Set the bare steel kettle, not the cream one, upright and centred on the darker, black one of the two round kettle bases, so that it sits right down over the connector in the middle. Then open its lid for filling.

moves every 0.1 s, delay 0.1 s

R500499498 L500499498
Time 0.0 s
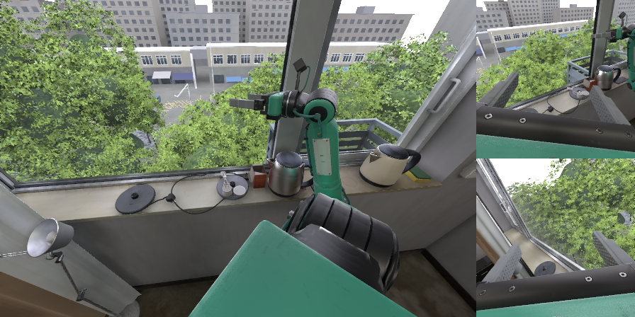C538 R501544376411507546546516587110e581626342 L404537276536506593590523464110e383624205

R504501498 L499502501
R509505499500499499495 L498506505499499500500
R520513500500498497500 L495513513497498499500
R531521502500497496495 L491520521495498499500
R540527503500496495500 L487527529493497498500
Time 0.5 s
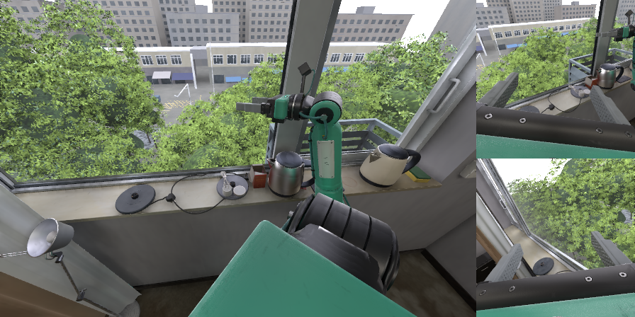C538 R507548377411509544545515588100e581629339 L402541280534509594591521465110e384625205

R545531504500496494495 L485532534492496498500
R547533504501496493500 L484535537491495498500e509508506
R548534503501496493495 L484535537491495498500e509506508
R548534504500496493500 L484536537491495498500e507504508
R548533504500496493496 L484535536491496499500e506503508
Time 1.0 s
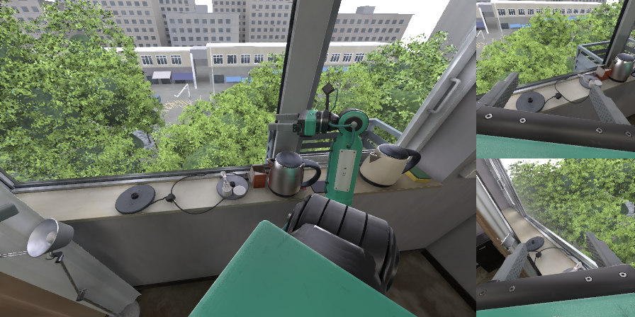C538 R531565379409519538540509591090e581639325 L394558299529522593594513468110e388629207

R548534504500495493500e521500475 L483535536491496499500
R547534503500495493495e531494469 L483535537491495498500
R548534503499496493500e540488463 L484535537491495498500
R548533504500497493495e539484465 L484534536492495498500
R548533504500496493500e540478465 L485532534492496498500
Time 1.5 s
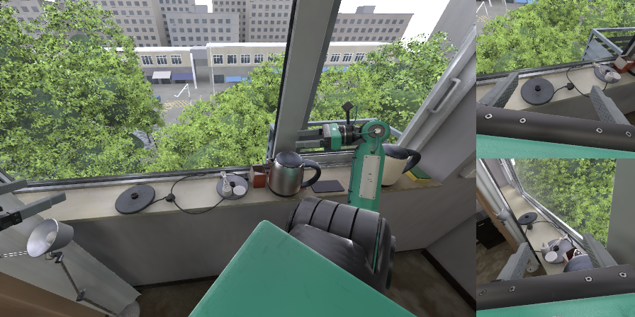C538 R556583382410530531534506594076e592639310 L386577319523536590596505474110e390630212

R548533504500496493495e536476470 L486530531493496499500
R548534504500496493500e531475475 L488522524494496499500
R548535504500496493496e529474480 L492515515496497499500
R546532503500497493500e525475486 L496506507
R543529503500497493500e523474489
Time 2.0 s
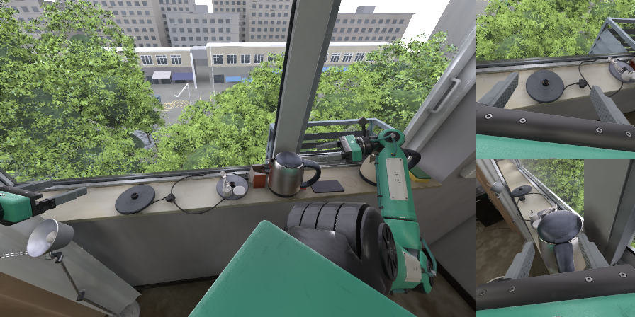C538 R580601385412541523526502596067e610627295 L380590332519545587598500479110e392628219

R534523502500498495500e517479494 L499499499
R523516501500498496500
R512508500
R504502499
hold
